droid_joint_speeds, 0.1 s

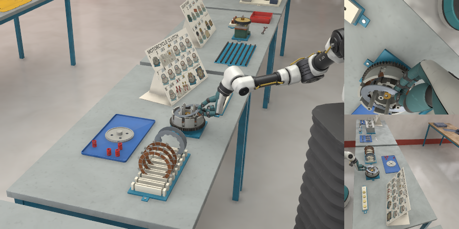R joints -11 51 100 33 -61 -140, 429 -551 109, 83 -40 -40, -34 21 -91, 0, tips 15 40 124, 23 52 125, 7 53 125, -10 43 56, -22 42 51. Torso joints 449. Base. Camera 890 1239 1054, -16 -87 -47, -98 18 1

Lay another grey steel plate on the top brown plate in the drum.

[0.00, 0.00, 0.00, 0.00, 0.00, 0.00, 1.00, 0.000, 0.000, 0.000, 0.000, 0.000, 0.000, 0.000, 0.000, 0.000, 0.000, 0.000, 0.000, 0.000, 0.000, 0.000, 0.000, 0.000, 0.000, 0.00]
